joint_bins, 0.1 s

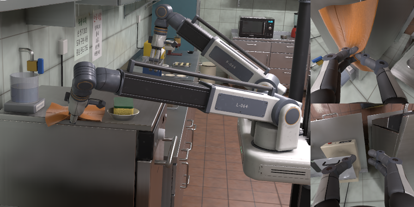R joints 12 122 119 1 -115 -97, 530 -265 1253, 12 -1 -99, 8 100 0, 28, tips 0 -23 146, 12 22 147, -12 22 147. L joints 29 102 269 45 -100 -103, 718 346 1180, 32 -63 -71, 0 75 -66, 0, tips 0 -8 141, 12 -16 144, -12 -17 145. Torso joints 704. Camera 293 1806 1632, 11 -96 -25, -99 -12 4

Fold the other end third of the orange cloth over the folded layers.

128 128 128 128 128 128 56 128 128 128 128 128 128 128 128 128 124 132 125 116 130 128 0 128 128 128 128 128 128 128 128 128 128
